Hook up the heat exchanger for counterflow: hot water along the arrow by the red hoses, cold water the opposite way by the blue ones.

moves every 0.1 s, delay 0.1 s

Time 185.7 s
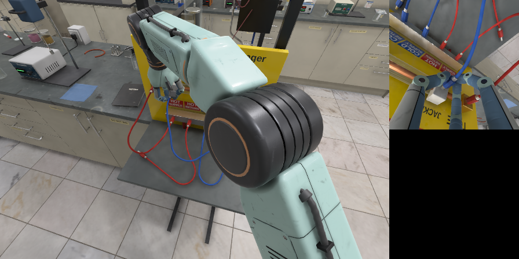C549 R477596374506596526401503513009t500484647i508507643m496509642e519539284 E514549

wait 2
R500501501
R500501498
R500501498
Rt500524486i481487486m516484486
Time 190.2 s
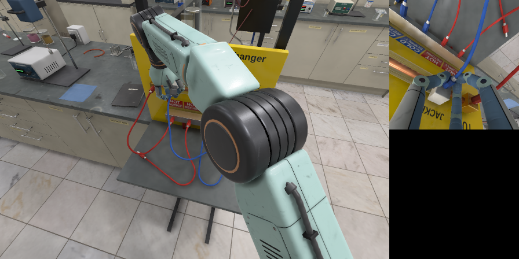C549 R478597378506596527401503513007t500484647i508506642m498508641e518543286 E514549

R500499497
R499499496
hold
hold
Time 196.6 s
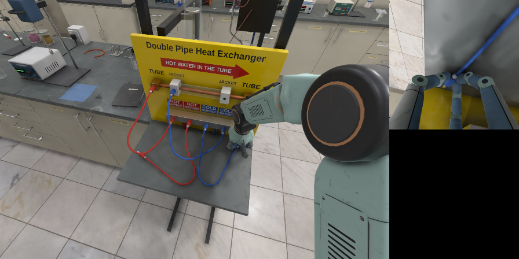C549 R546652360511597522412499548009t500484645i509508643m497509642e548531284 E514549

R490469473500495500500t500517492i487490491m510487491
R486462470499493500500t500518491i486489490m512486490
R483458470499492500500t500521489i483487487m515484487
R480453477499491500500t500523487i480486485m517483485
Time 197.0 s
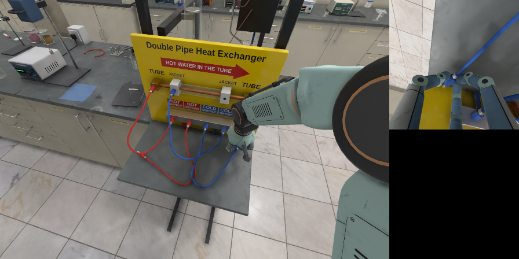C549 R541637349509597522409499541009t500483646i509508643m497509642e548519267 E514549

R478449486498491500500t500525486i479485483m518482483
R477447493498491499500
R477447498499491499500
R477448502499491500500
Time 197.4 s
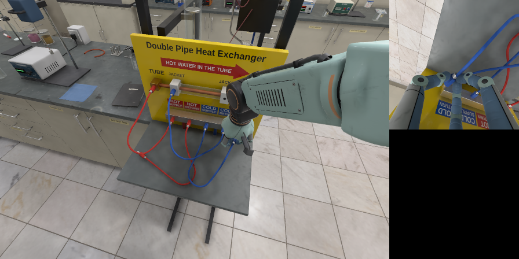C549 R533618343508597522405501530009t500483646i509508643m497509642e548513256 E514549

R477451507499491500500
R483464519499493500500
R488479529499495500500
R494492526
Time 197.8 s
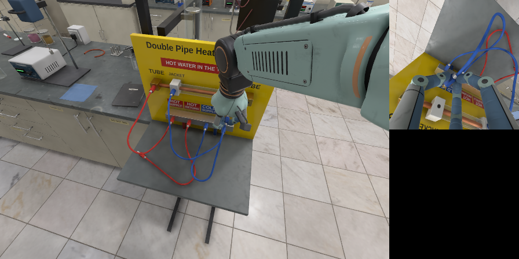C549 R523597349505597522401502517009t500484646i509508643m497509642e546513256 E514549

R497497518
R499498511
R500499507
hold
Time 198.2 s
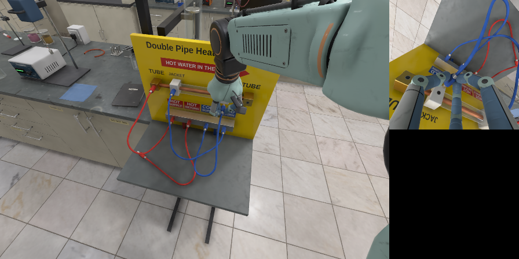C549 R522595356505598522401502516009t500484646i509508643m497509642e544516261 E514549

R500501501t500522488i481486486m516484486
Rt500518491i486490491m511487491
hold
Ri486489490
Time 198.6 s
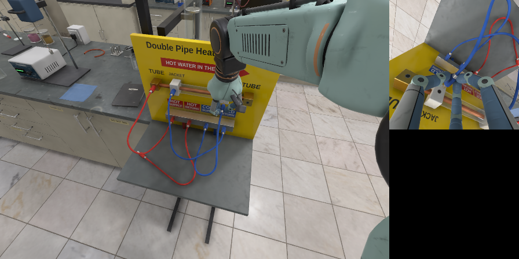C549 R522595356505597522401502516010t500483646i509508643m497509643e544516261 E514549

Rm511486490
R501500506501500500500
R502500514502500500500
R502501514
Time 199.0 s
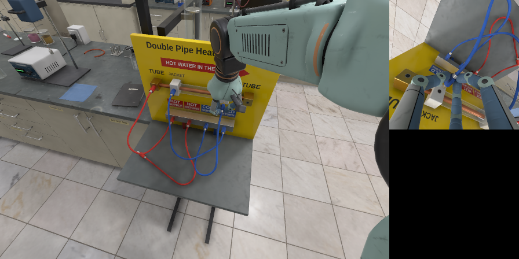C549 R522595358505597523401502516010t500483646i509508643m497509643e544517263 E514549

R501500509
R501500503
hold
R500500500
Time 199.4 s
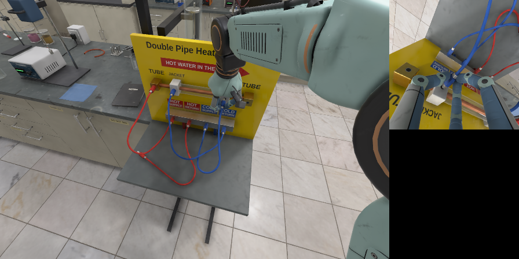C549 R523596361505597523401502516010t500483646i509508643m497509643e544518264 E514549

hold
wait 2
R501500500
R502501502
R502501504
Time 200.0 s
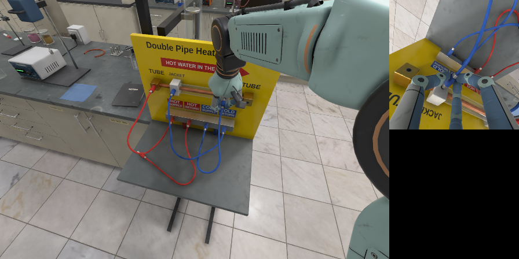C549 R523596362505597524401502516010t500483646i509508643m497509643e544518265 E514549

R501500505
R501499505
Rt500519490i485489489m512486489
Rt500522489i482487487m515484487
